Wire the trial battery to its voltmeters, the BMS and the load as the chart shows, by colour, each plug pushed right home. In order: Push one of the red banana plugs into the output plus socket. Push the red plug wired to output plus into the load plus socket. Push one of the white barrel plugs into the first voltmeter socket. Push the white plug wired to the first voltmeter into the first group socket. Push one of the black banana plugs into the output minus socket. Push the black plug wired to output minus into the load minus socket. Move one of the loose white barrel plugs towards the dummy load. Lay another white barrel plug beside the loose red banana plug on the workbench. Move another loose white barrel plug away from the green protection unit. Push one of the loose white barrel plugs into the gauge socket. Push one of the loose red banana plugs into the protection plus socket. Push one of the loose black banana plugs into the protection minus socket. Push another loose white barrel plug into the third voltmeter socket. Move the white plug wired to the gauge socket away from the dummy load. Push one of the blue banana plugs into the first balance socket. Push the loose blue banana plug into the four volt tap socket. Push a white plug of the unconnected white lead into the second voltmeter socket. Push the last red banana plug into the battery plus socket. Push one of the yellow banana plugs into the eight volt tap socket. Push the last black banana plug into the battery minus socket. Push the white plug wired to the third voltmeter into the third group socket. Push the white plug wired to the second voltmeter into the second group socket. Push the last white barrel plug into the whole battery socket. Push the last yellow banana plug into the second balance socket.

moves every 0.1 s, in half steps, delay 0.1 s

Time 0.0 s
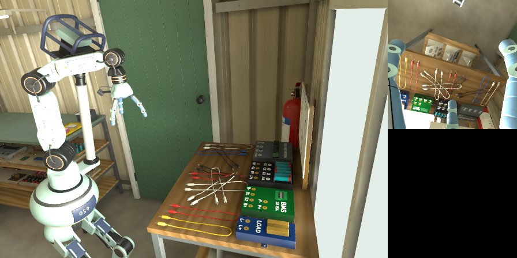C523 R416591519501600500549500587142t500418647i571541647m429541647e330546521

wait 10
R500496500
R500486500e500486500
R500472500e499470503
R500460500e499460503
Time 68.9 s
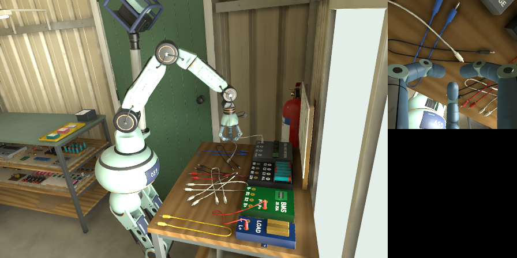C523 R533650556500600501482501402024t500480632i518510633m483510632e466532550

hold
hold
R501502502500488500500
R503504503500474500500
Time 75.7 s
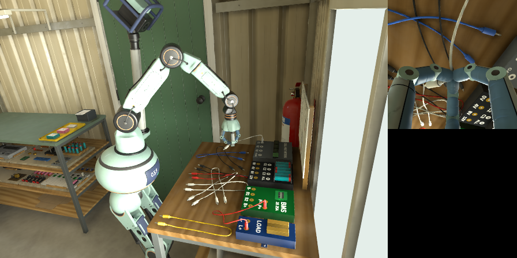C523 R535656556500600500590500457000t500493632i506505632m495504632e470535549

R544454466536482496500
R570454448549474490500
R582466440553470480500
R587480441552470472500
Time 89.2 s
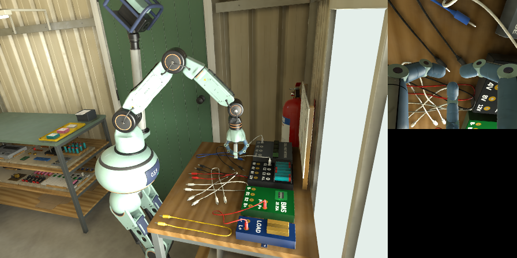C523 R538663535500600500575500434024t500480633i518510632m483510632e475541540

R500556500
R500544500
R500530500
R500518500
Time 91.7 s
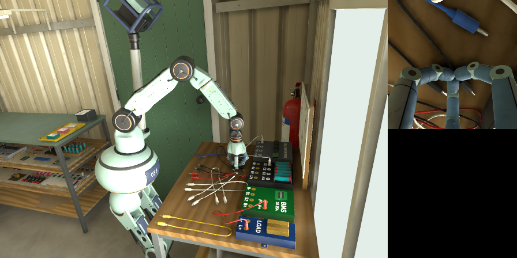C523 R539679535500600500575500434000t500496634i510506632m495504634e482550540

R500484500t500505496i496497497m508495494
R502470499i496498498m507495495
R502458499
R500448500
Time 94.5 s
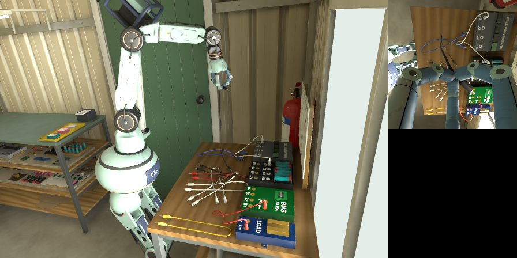C523 R525577565513598515569502428000t500495634i511506632m494504635e430514548

R479402514509506483500
R485414500509506481500
R488424489507508481500
R491430484507510481500
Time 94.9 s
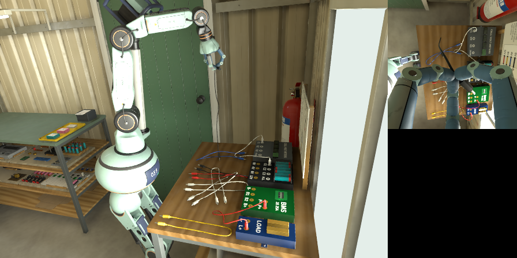C523 R520553570527594522565498424000t500495634i511506632m494504635e417511547

R492432481506512479500
R491434478504512480500
R492436473504514478500
R493438471504514478500
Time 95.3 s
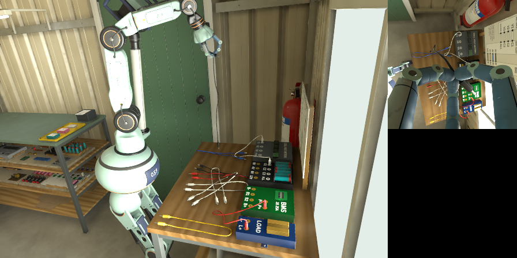C523 R519538565543587523558492419000t500495634i511506632m494504635e408511546

R493438469504514480500
R496438466503516480500
R497442461503516480500
R498446457503516480500
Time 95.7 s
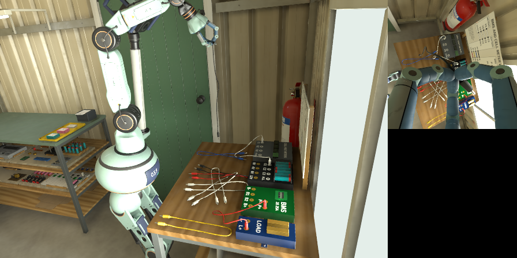C523 R518525559557580520548487413000t500495634i511506632m494504635e403511546

R498452451503518482500
R501466448502520487500
R504494444503520497500
R507524446506518507500
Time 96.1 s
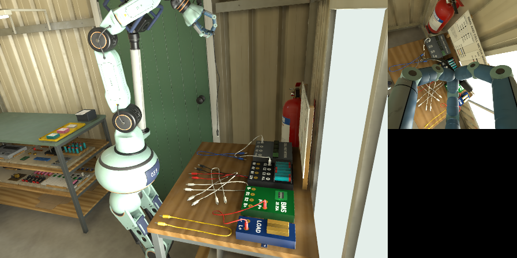C523 R518515548569571513534484407000t500495634i511506632m494504635e398511549

R510548455508512512500
R509562468510508514500
R507566475511506516500
R508566479511506517500
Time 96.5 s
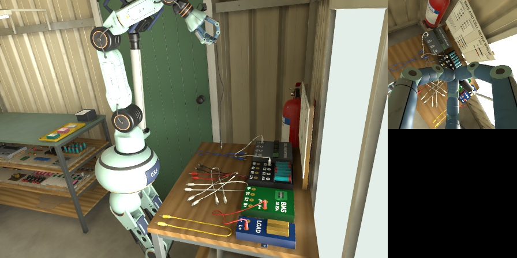C523 R519524538564576512526493404000t500495634i511506632m494504635e401511550

R509566481513504517500
R507568481513504517500
R507568481513504517500
R505568482515504516500
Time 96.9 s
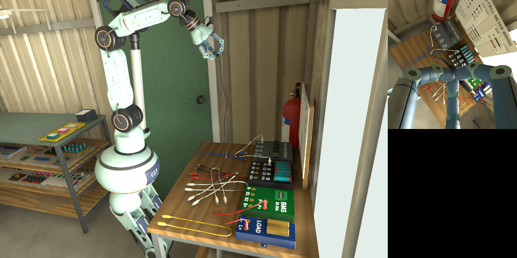C523 R521539533555582517523505403000t500495634i511506632m494504635e407511550

R506570479515504516500
R506570479517504516500
R506572479519506515500
R505578474520506517500
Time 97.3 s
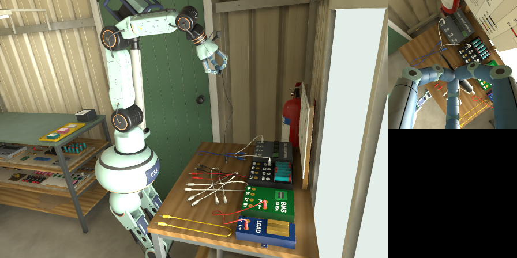C523 R522554529545585526518520404000t500495634i511506632m494504635e414511547

R505590467525508520500
R506606457533512521500
R506622444539516520500
R507630433543520519500
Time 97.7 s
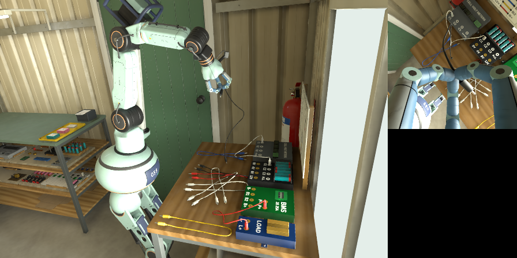C523 R523578521534583544505545411000t500495634i511506632m494504635e431515537

R507632425546524516500
R507632419549526511500
R511626416545528505500
R517624409542528500500
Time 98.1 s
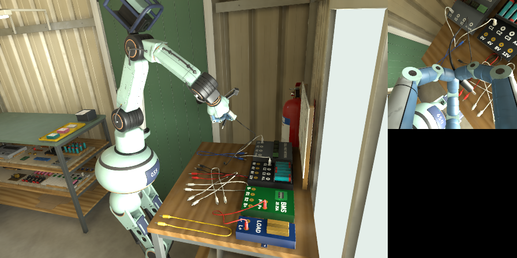C523 R525603507534570563487570430000t500495634i511506632m494505635e444524521

R524620405536526494500
R536614402528524490500
R553604405518520482500
R569594409506514477500
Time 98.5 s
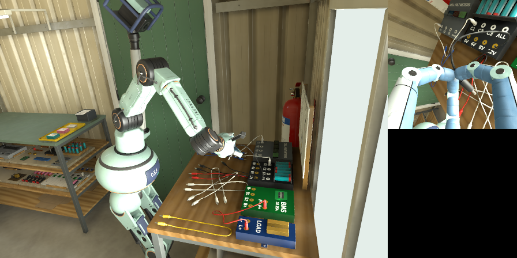C523 R532632484551547572479588458000t500496634i511506632m494505635e459553491

R580578418493506477500
R587562433483498478500
R580546447480496481500
R566532462482498482500
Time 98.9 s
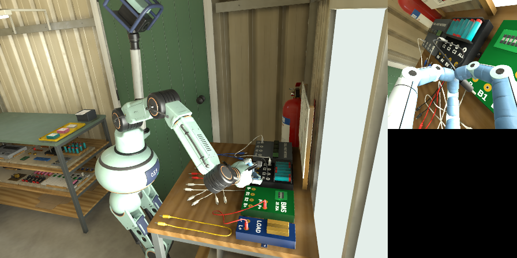C523 R547647468558541570492589455000t500496634i511506632m494505635e465575482

R546518474485498486500i495497497m508494494
R531508485489500491500t500507495i494497496m509494493
R517502495m510493492
R506500500498500499500
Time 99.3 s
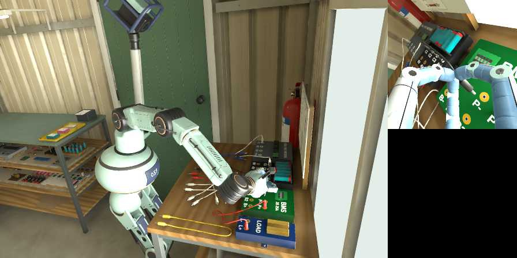C523 R558653462561542567501584446000t500496634i511506632m494505635e469590480

Rt500506496i496498497m507495494
hold
R499500498
R497510490i495497497m508494494
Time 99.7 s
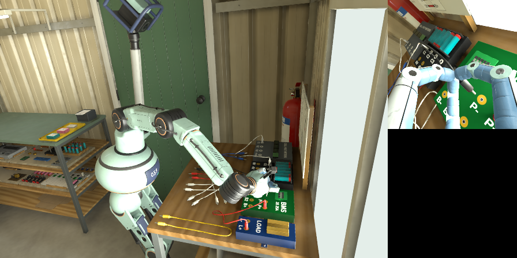C523 R558653462561543567502584445000t500496634i511506632m494505635e469590480

R493520483t500506495i494497496m509494493
R495518489m509493493
R498514499m509494493
R501510504t500505496i496498497m507494494
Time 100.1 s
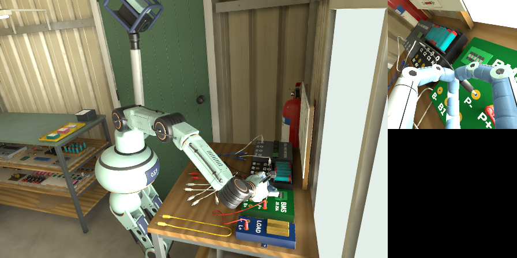C523 R557656459561543567502584445000t500496634i511506632m494505635e468594479

R500510506
R499510504
R499508502t500506496i495497497m508494494
R497504497t500507495i494497496m509494493
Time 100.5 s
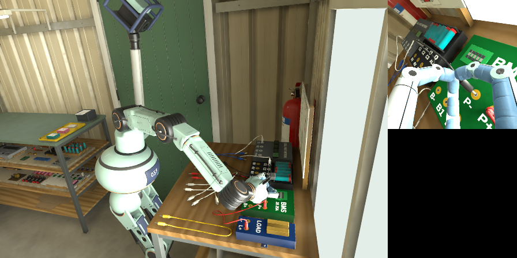C523 R557658460561543567502584445000t500496634i511506632m494505635e468595479

R493500490499500502500
R492498488489500512500t500505496i496498497m507494494
R492498488477500521500
R493502492470500526500
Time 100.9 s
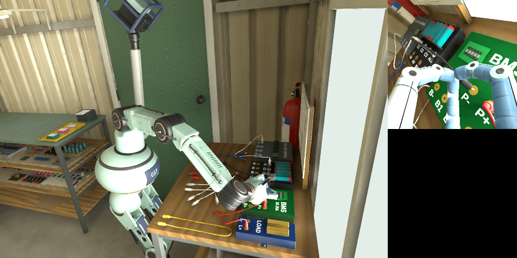C523 R556658459560547565499582442000t500496634i511506632m494505634e468593479

R494504493471500527500
R496502495471500527500
R498504494471500527500
R499504498471500527500
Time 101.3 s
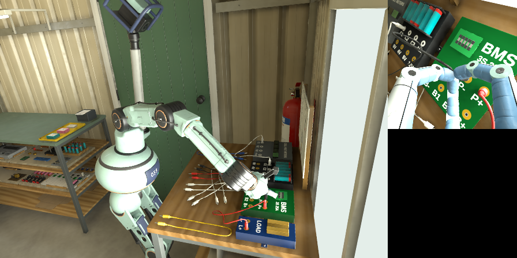C523 R554659456546573550483563424000t500495633i512504632m494504634e471580485

R501504502471500527500m508495494
R503504503471500527500t500507496i494499497m509495494
R503506503471500527500i493499497m509494493
R503502503471500527500
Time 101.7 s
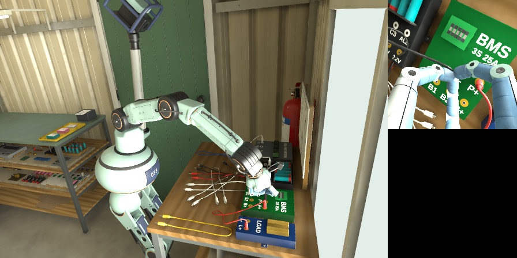C523 R554660456533588535473544414000t500495633i512504632m494504634e474576490

R503502503472500527500t500507495i492498496m510494492
R502504501476500524500t500508494i491497495m511493491
R502504499478496519500t500507495i493498496m510494492
R500508500487482512500t500508494i491498495m511493491
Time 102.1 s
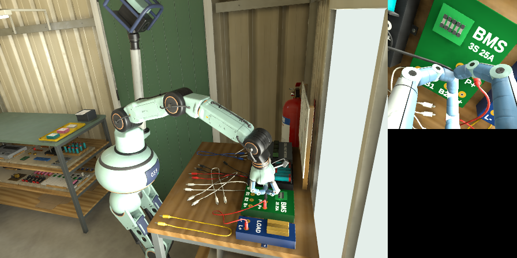C523 R554660456513598514467518407000t500496634i512504632m494504634e479575498

R498512501495468506500t500509493i490497494m513492490
R497516497498460501500t500510493i489496493m514492489
R497518497500458500500t500511492i488496492m515491488
R498520499502458501500i487495492m516491487
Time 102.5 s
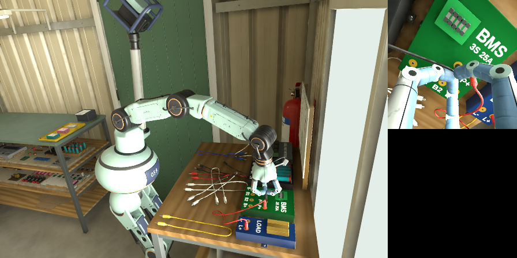C523 R554661456508599511486512402000t500496633i511504631m494504634e481578498

R498522499502458501500t500512491i488495492m516491486
R497524497502458499500
R499524496502462499500
R499518498501476502500
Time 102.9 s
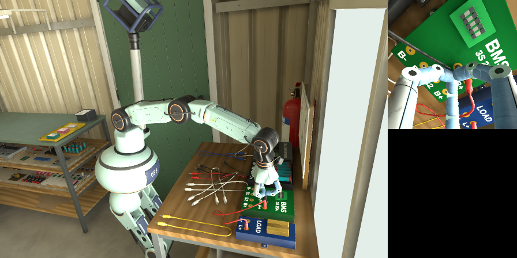C523 R553663456504599513517512402000t500496633i510504630m494503633e482584497

R499518498501490502500
Rm516491487
R499518498502500499500
hold
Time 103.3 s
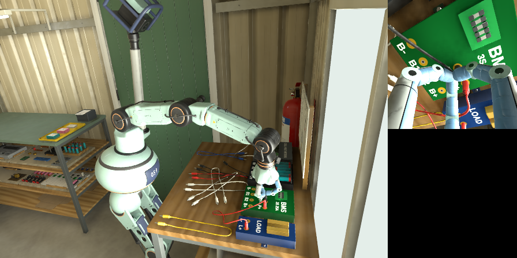C523 R553663456502599513528512405000t500496633i510504629m493503633e482586497

hold
R499512498t500511492
R499508498t500505495i493498497m510495492
R499502498t500493499i501503501m498502497
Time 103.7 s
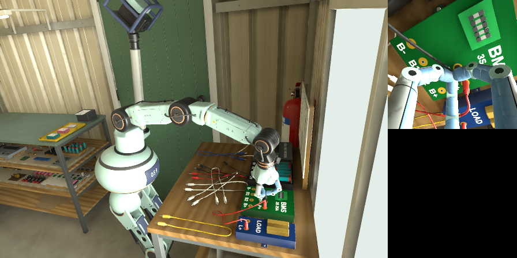C523 R553663456502599513527512405000t500496633i510504630m494503633e482585497

R499498498t500485501i507506503m490507499
R500496500t500485501i507507504m490507500
R500492500i507507503
R499478504t500497499i505505502
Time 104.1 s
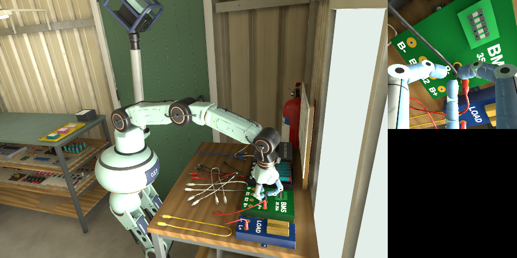C523 R553662455502599514527513405022t500480633i517510633m484509632e482585497

R497464511500498500500i501501500
R490452536502486501500t500501500i499499500
R484444559504470501500
R481452568502452499500
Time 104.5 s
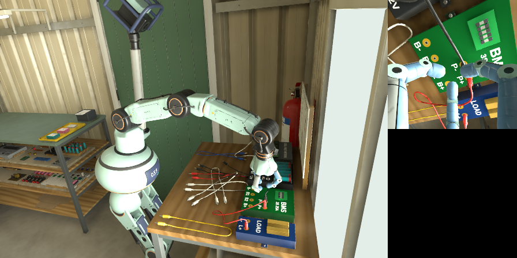C523 R551652462500599515538514408024t500480633i518511633m483510633e480572501

R480468566502440499500
R481480564501436498500
R482486559501436496500
R483488561503434495500
